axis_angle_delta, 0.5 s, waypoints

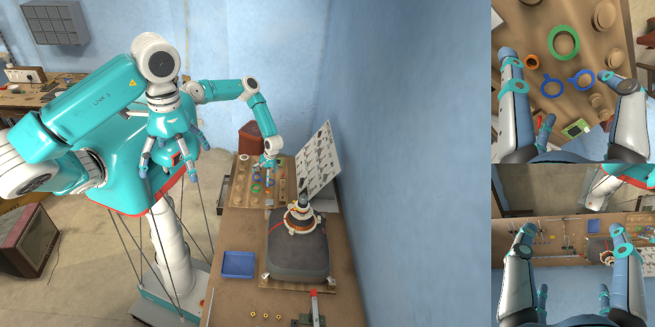R 365 -245 1418, 0 0 -100, 48 88 1, 126, tips 0 -73 123, 72 0 123, 0 72 123, -72 0 123. L 300 456 806, -24 11 -97, -82 -56 14, 89, tips 0 53 123, 92 0 112, 0 -49 123, -96 0 108. Base. Camera 706 -630 1806, -33 70 -63, 91 42 -1

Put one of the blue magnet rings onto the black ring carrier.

left position: 3.4 -2.4 -2.0; rotation: -0.30 -0.35 -0.89 31.2; gripper: 5.5; thumb: 0.0 -1.4 -0.4; index: 0.4 0.0 -0.4; middle: 0.0 2.3 -1.2; ring: 0.0 0.0 0.0
base: 0.0 0.0 0.0
